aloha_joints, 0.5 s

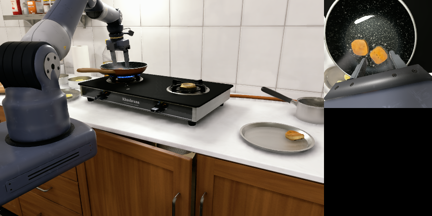R joints -28 64 33 -3 76 -156, 662 302 1043, 14 1 -99, 7 -100 0, 68. Torso joints 590. Base. Camera -238 -602 1242, 76 56 -33, 58 -81 -1
[-0.482, 1.109, 0.581, -0.056, 1.320, -2.721, 0.62, 0.590, 0.000, 0.000, 0.000]

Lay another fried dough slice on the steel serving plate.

[-0.481, 1.138, 0.630, -0.057, 1.242, -2.717, 0.62, 0.590, 0.000, 0.000, 0.000]
